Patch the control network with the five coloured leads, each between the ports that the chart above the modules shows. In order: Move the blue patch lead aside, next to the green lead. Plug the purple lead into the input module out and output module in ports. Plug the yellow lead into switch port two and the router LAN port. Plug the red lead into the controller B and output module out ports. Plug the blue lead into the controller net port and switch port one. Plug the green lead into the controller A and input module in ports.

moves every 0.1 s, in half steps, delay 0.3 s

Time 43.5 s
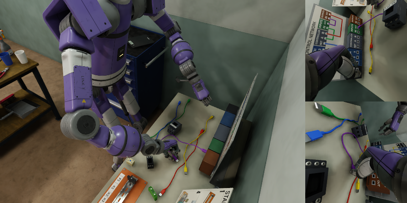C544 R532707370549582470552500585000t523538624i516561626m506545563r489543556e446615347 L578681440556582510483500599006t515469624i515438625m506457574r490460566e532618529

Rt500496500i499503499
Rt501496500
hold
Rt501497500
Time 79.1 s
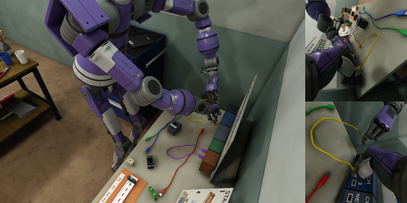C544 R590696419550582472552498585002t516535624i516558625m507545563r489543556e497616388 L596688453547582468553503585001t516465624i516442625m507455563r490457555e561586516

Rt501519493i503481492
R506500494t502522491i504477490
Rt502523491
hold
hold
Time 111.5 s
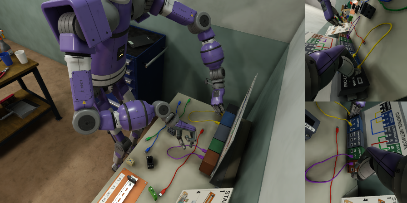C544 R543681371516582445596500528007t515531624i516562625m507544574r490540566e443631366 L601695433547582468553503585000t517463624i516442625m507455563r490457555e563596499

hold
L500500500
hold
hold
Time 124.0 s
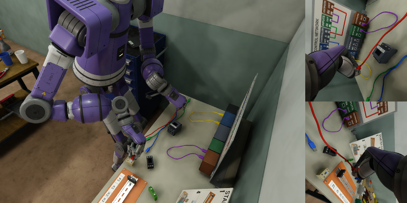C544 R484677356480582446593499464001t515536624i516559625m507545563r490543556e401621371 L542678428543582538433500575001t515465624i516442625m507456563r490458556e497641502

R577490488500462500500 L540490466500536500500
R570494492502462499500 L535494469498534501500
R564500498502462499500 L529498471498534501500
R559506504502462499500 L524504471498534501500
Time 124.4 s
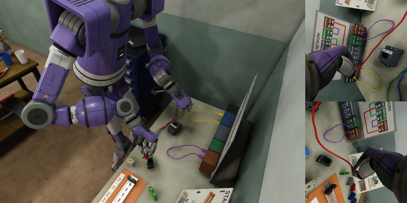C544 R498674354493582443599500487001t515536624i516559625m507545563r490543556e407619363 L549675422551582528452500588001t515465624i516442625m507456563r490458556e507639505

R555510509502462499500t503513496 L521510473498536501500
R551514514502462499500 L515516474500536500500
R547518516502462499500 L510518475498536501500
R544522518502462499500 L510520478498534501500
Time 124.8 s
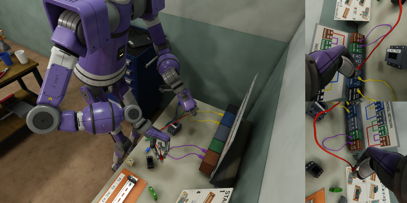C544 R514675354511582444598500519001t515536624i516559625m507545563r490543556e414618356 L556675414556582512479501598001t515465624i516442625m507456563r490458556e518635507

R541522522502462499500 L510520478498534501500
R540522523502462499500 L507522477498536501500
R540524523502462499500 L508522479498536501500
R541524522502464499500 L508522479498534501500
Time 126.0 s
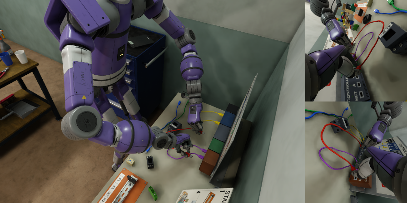C544 R544690366549582470555497584001t516536624i516559625m507545563r490543556e450607341 L564690397549582469551503586001t515465624i516442625m507456563r490458556e548617499

R515512491 L515510491
L509504495
R503502501
hold
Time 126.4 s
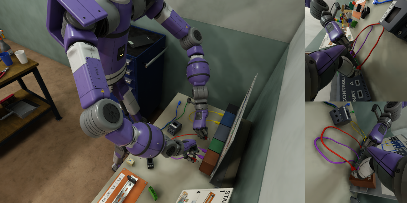C544 R551695363550582472552497585001t516536624i516559625m507545563r490543556e466602342 L570695393548582468553503585001t515465624i516442625m507456563r490458556e553612488

hold
L501500497
L504502495
L506502494
L507500496
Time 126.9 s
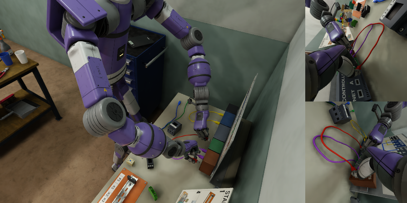C544 R552696362550582472552497585001t516536624i516559625m507545563r490543556e468601342 L571695392548582468553503585001t515465624i516442625m507456563r490458556e554611486

L505500497
Rt501513496 L505500497
L505500497
L505500497
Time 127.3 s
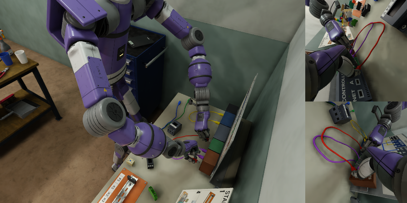C544 R552696362550582472552497585001t516536624i516559625m507545563r490543556e468601342 L572696391548582468553503585001t515465624i516442625m507456563r490458556e555610484

L503500498
hold
hold
L505496497t503483494i503518493m500499500r500499500
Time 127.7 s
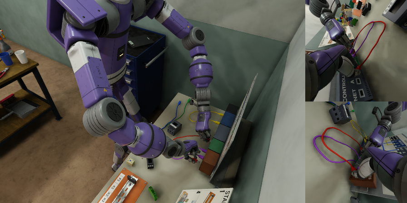C544 R552696362550582472552497585001t515536624i516559625m507545563r490543556e468602342 L573696390548582468553503585001t515465624i516442625m507456563r490458556e555609482

L510494496t504472488i506528486m500499501
L516492492t505466483i507534481m500499500
L523494491500500500500t504466483
L527492490
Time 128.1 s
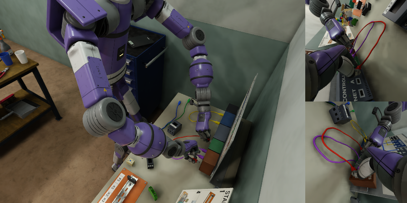C544 R552696362550582472552497585001t515536624i516559625m507545563r490543556e468602342 L573695390548582468553503585001t516465624i516442625m507456563r490457556e556609482

L531492490
L530492491
L525494492
R502502499 L516500495
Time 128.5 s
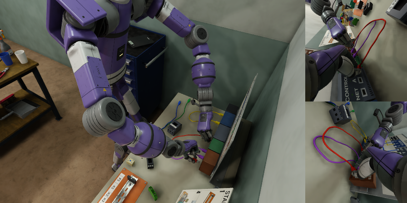C544 R552695362550582472552497585001t515536624i516559625m507545563r490543556e468602342 L574694389547582468553503585000t518464624i517443625m507455563r490457556e558605478

L508502498
R502502499500500500500
hold
L512500497
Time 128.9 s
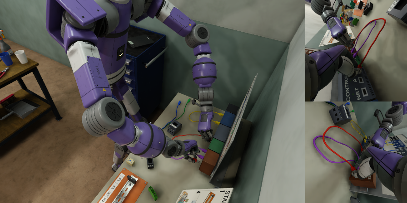C544 R551695362550582472552497585001t515536624i516559625m507545563r490543556e468601342 L575694389546583468553503585000t519464624i517442625m507455563r490457556e558604478

hold
L502502499500500500500
R500502500
L503500498
hold
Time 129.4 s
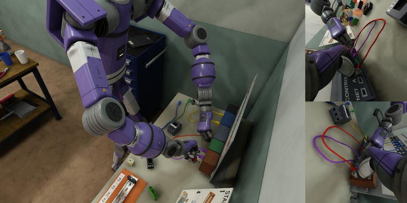C544 R552695362550582472552497585001t515536624i516559625m507545563r490543556e468602342 L574694389547582468553503585000t518464624i517442625m507455563r490457556e558606479

hold
L500500500500500500500
hold
hold
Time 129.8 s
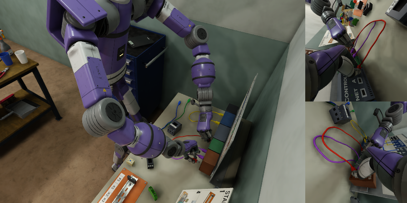C544 R552696362550582472552497585001t515536624i516559625m507545563r490543556e467602342 L574695390547583468553503585000t517464624i516442625m507455563r490457556e557606479

hold
L500500500
hold
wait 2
Lt504471487i506530485
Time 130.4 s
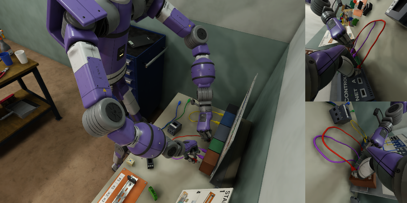C544 R552696362550582472552497585001t515536624i516559625m507545563r490543556e467602342 L574695390547583468553503585000t517464624i516442625m507455563r490457556e557606480

Lt501487496i502513495
Lt500501500i501500500
Lt500501500i500499500
Lt500501500i500499500
Lt500501500i499498500
Lt500502499
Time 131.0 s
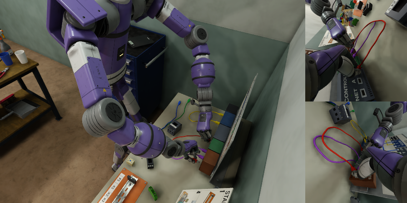C544 R552696362550582472552497585001t515536624i516559625m507545563r490543556e467602342 L574695390547583468553503585002t517465624i516441626m507455563r490457556e557606480

Li500498499
hold
L497502502499500498500t500501500m500500501
L493504507m500502503r500502504
L486506511t499500501m500502503
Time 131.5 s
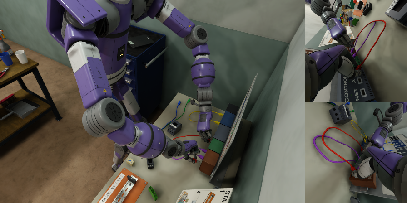C544 R552696362550582472552497585001t515536624i516559625m507545563r490543556e467602342 L574695390547583468553503585006t517468623i516439626m507455563r490457556e557606480

L481506512m500501504r500501505
L485506509m500502504r500501505
L493502504t499500500i499500500m499500506r500501505
hold
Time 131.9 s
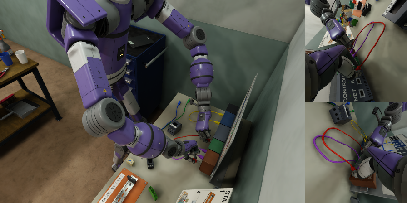C544 R552696362550582472552497585001t515536624i516559625m507545563r490543556e467602342 L572695391547582468553503585006t516469624i516437625m507456566r490459559e556609483

Lm500499504r500500502
Lt500499500m500499503
Lt500496500i501503500r500500501
hold
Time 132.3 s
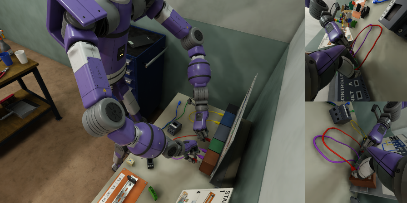C544 R552696362550582472552497585001t515536624i516559625m507545563r490543556e467602342 L570696392547582468553503585006t515468624i515437625m506457571r490460565e554611485

Lt499496500i500503500
Lt500497500i500503500
Li500503500
Lt500501500
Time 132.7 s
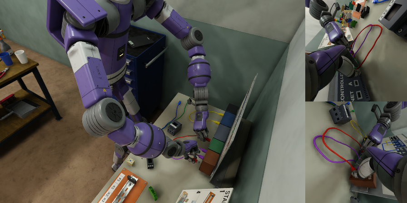C544 R552696362550582472552497585001t515536624i516559625m507545563r490543556e467602342 L570696392547582468553503585003t515466624i516439625m506456574r490460566e554611485

Lt501494498i501505498m500500499r500500499
Lt501485495i502513495m500500497r500500497
Lt501486496i502511496
Lt501489496m500500497r500500497
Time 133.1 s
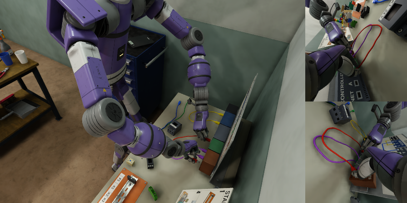C544 R552696362550582472552497585001t515536624i516559625m507545563r490543556e467602342 L570696392547582468553503585000t515464624i516442625m506456574r490460566e554611485

Lt501489496m500500497r500500497
Lm500500497
L503500498t501488496i501511496m500500497r500500497
L511498495m500500497
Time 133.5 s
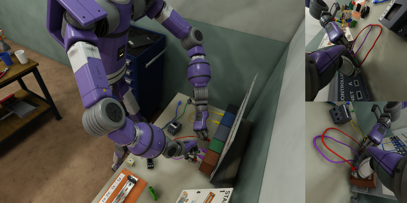C544 R552696362550582472552497585001t515536624i516559625m507545563r490543556e467602342 L570696392547582468553503585000t516461624i517444625m506456571r490460562e554611485

L518496491t501487495i502512495m500500497r500499497
L524494490499498498500t501485494i503514494m500500497
L528492488t500483493i503516493m500500497r500499498
L532492487t500480492i503519492r500499498
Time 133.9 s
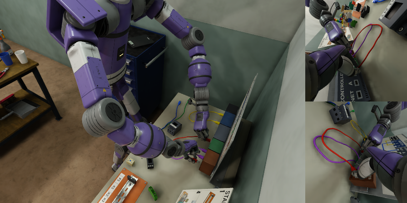C544 R552696362550582472552497585001t515536624i516559625m507545563r490543556e467602342 L571696392547582468553503585000t517461624i516444624m506456567r490460559e555610484

L524494490t500475489i503523489m500499498
Li503523489r500499499
L516498492
L510500496t499476489
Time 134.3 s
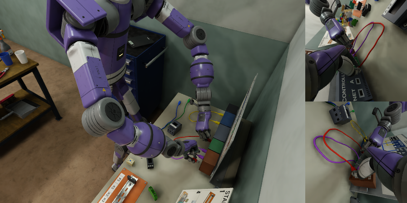C544 R551695362550582472552497585001t515536624i516559625m507545563r490543556e467602342 L573696391547583468553503585000t519460624i518444624m506456564r490458556e557607481

L502502499t499477489i503521490
L496502500t500478490i504520491
L496504500t500479491i503519492
Lt500480491i503518492
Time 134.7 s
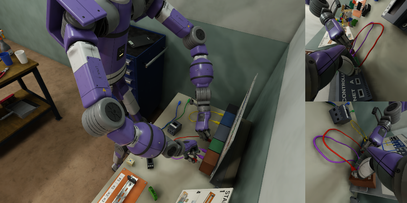C544 R552695362550582472552497585001t515536624i516559625m507545563r490543556e467602342 L572696391547582468553503585000t518460624i517445624m506455563r490457556e556608482

Lt500481492i503517493
Lt500483493i499515493
L495504503t498484494i495513494
Lt500485495i501513495
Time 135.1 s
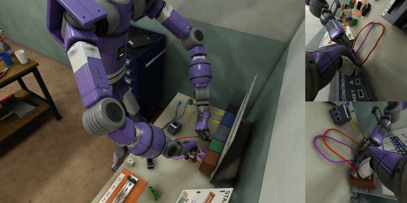C544 R552696362550582472552497585001t515536624i516559625m507545563r490543556e468602342 L572695391548581468552503585000t519460624i524445625m506455563r490457556e555610484

Lt501486495i502512495
L505500497t501487495i502511496
L512498493t500488496
L516496492t500489496i501510497
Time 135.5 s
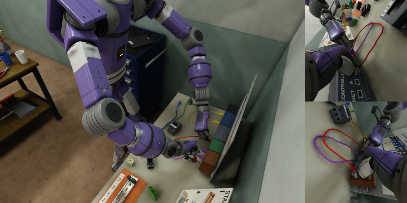C544 R552696362550582472552497585001t515536624i516559625m507545563r490543556e467602342 L572696391548582468552503585000t516461624i517445625m506455563r490457556e555611484

L517494494
L517494494
Lt499489497i501509497
L511500495t499490497i501508497
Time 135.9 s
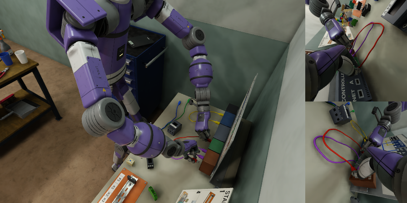C544 R551695362550582472552497585001t515536624i516559625m507545563r490543556e467602342 L572696391547582468553503585000t518461624i517445625m506455563r490457556e556609482

L505502497t498491497i500507497
R502502499 L503504498t498492497i500505498
Lt498493498m500500501r500500501
Lt499491497i501506498
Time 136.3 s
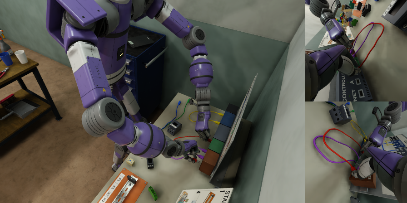C544 R551695362550582472552497585001t515536624i516559625m507545563r490543556e467602342 L572695391547582468553503585000t518461625i517445625m506455563r490457556e556608482

Lt499489496i501508497
hold
Lt499492497i501506498m500501501r500500501
L503500498t499500499i500499500m500501505r500501505
L502500499t498506500i499494501m500501505r500500506
L500500500t498507500i499493501m500501508r500501505
L495490503t498507501i499493501r500501505
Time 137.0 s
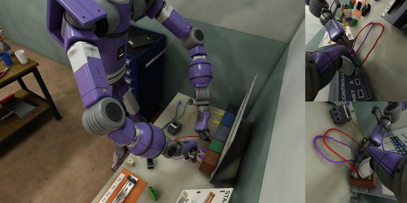C544 R552696362550582472552497585001t515536624i516559625m507545563r490543556e468602342 L572696391548582468553503585000t517462624i516445624m507455564r490457557e555610483

L488478507t499503500i499497500m500500505r500502504
L480470517
L473466528i500501500
L467464549500494500500
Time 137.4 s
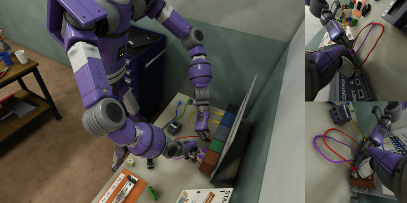C544 R552696362550582472552497585001t515536624i516559625m507545563r490543556e468602342 L572695391548582468552503585006t515468624i515438625m507457572r490459564e555611485

L464464567500488500500
L468474581500478500500
L473486587500470500500
L478494591502464499500
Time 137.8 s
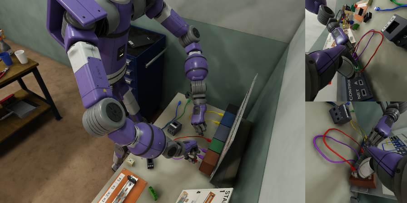C544 R552696362550582472552497585001t515536624i516559625m507545563r490543556e468602342 L566688398548582469551503586007t515469624i515437626m507457574r490460566e551614498

L482496589502464499500
L479496588502464499500
L478496586502466499500
L479496588502464499500
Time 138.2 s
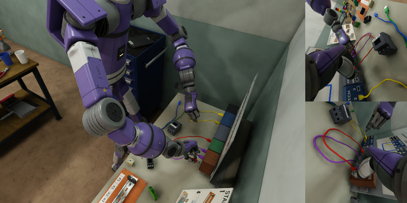C544 R552696362550582472552497585001t515536624i516559625m507545563r490543556e468602342 L561684414553582478536502593006t515469624i515438626m507457574r490460566e537620518

L479496588502464499500
L480496578502468499500
L482498570502472499500
L488498552502478499500
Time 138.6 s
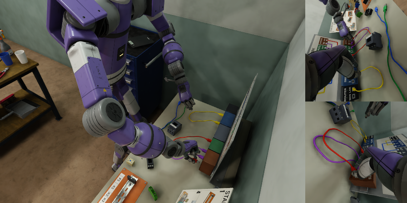C544 R552696362550582472552497585001t515536624i516559625m507545563r490543556e468602342 L556682436557582495506501600006t515469624i515438626m507457574r490460566e521621533

L491498536500486500500
L495500519500492500500
hold
hold
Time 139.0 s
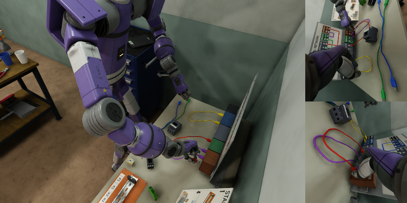C544 R552696362550582472552497585001t515536624i516559625m507545563r490543556e468602342 L552682452557582508486500599006t515469624i515438626m507457574r490460566e509618542

hold
hold
R503498498
R509498495
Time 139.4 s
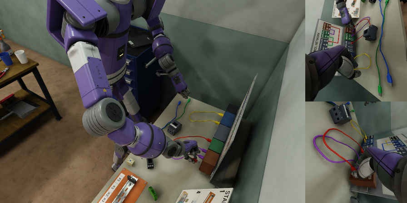C544 R552696362550582472552497585001t515536624i516559625m507545563r490543556e468602342 L552681455557582510482500598006t515469624i515438626m507457574r490460566e507617543

R510498494
R507500496
R505500497
R505498497
R505500497
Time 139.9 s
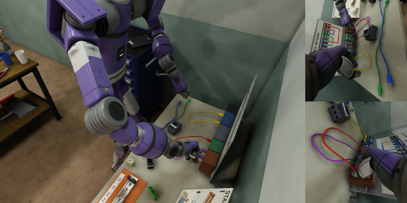C544 R553695361550582472552498585001t515536624i516559625m507545563r490543556e469601343 L552682454557582510482500598006t515469624i515438626m507457574r490460566e507617543

R505500497
hold
hold
hold
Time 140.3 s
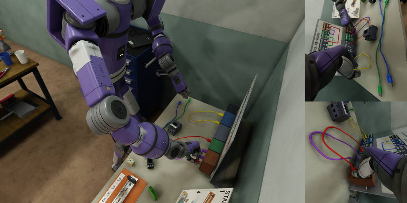C544 R554695361550582472552497585001t515536624i516559625m507545563r490543556e471600343 L552682454557582510482500598006t515469624i515438626m507457574r490460566e507617543

R504498495t502522491i504477490m500500501r500500501
R507496493t504533483i507467482
R514496489t504534483i506467481
R519494486i505466481
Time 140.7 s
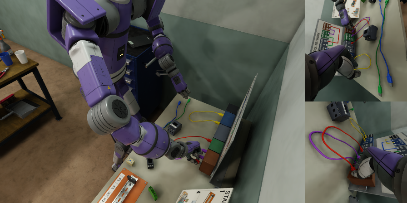C544 R554695361550582472552497585001t516536624i516559625m507545563r490543556e471600343 L552681454557582510482500598006t515469624i515438626m507457574r490460566e507617543

R522492482m500500499r500500499
R523494481
hold
hold
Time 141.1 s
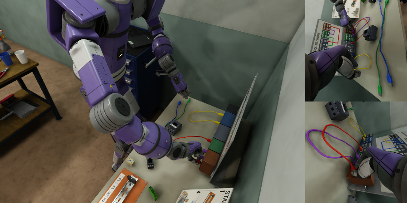C544 R556695360549582472552497585000t517537624i517558625m507545563r490543557e474598343 L552681455557582510482501598006t515469624i515438626m507457574r490460566e507617543

R512498488
R506502494
R506502494
hold
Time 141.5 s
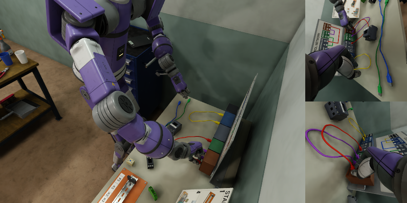C544 R556694359549583473552497586000t519537624i517558625m507545563r490543556e476597344 L551681455557582510482501598006t515469624i515438626m507457574r490460566e507617543

hold
hold
R507500493499502498500
R502500499500500500500
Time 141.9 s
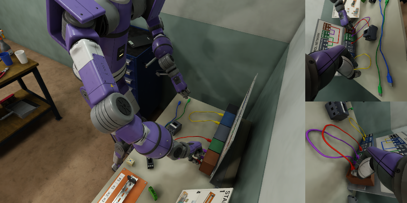C544 R556695360549582472552498585000t518537624i516558625m507545563r490543556e474598343 L552681455557582510482501598006t515469624i515438626m507457574r490460566e507617543

hold
hold
R503500498
R500500500500500500500t504534483i507467482
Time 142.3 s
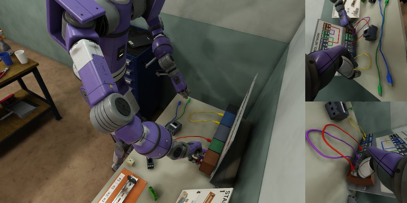C544 R556695360549582472553498585000t517537624i516558625m507545563r490543556e474598343 L552681455557582510482501598006t515469624i515438626m507457574r490460566e507617543

hold
hold
hold
hold
